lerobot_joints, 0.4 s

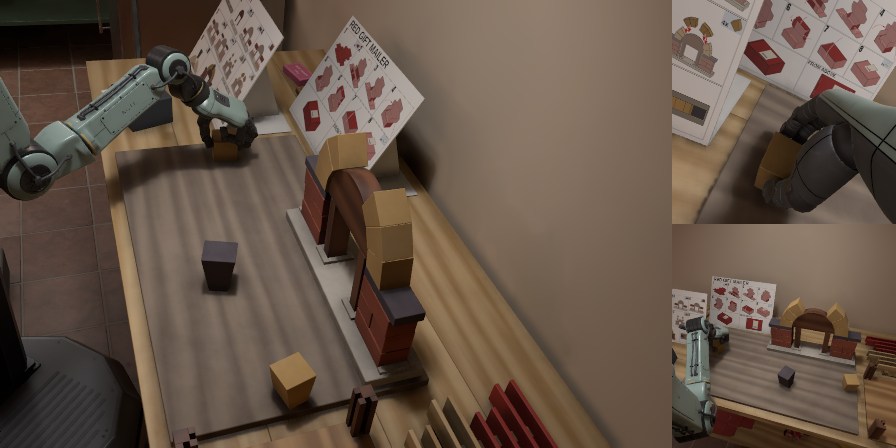R joints -73 7 106 -13 -78 37, 258 524 63, -11 13 -98, 78 62 -1, 49, tips 20 21 148, 31 90 150, 8 90 150, -13 48 77. Torso joints 672. Base. Camera 941 -586 926, -25 73 -64, 90 41 12
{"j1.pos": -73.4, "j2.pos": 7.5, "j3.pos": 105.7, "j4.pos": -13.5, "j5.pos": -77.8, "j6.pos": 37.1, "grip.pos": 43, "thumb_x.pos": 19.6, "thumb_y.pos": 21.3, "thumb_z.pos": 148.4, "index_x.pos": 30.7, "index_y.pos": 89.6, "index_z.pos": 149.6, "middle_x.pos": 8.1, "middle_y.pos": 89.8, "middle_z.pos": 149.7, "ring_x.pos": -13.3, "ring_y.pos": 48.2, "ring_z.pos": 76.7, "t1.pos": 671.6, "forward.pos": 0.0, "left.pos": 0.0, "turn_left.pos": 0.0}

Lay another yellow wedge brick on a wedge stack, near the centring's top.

{"j1.pos": -70.7, "j2.pos": 9.0, "j3.pos": 114.3, "j4.pos": -13.9, "j5.pos": -84.9, "j6.pos": 31.5, "grip.pos": 29, "thumb_x.pos": 21.5, "thumb_y.pos": 49.6, "thumb_z.pos": 142.4, "index_x.pos": 29.7, "index_y.pos": 74.6, "index_z.pos": 147.2, "middle_x.pos": 8.0, "middle_y.pos": 74.8, "middle_z.pos": 145.7, "ring_x.pos": -13.3, "ring_y.pos": 48.7, "ring_z.pos": 71.6, "t1.pos": 671.8, "forward.pos": 0.0, "left.pos": 0.0, "turn_left.pos": 0.0}
